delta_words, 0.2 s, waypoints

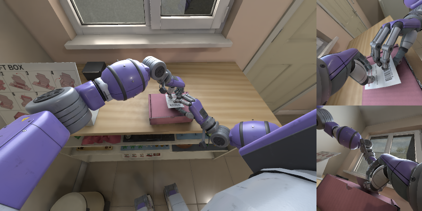R 88 423 312, -71 36 60, -19 -92 34, 22, tips 15 26 125, 21 64 125, 3 63 125, -12 64 122. L 84 444 381, -1 100 5, -92 1 -39, 22, tips 15 -29 124, 21 -66 125, 4 -67 125, -12 -67 122. Base. Head -18 54. Camera 1389, 0 81 59, 100 0 0

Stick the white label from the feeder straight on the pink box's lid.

R right 1 up 1 near 7 tipaway 0 close 1t500500500i500500500m500500500r500500500 L left 1 down 7 tipaway 0 open 4t499502501i501494502m500500500 B500500500
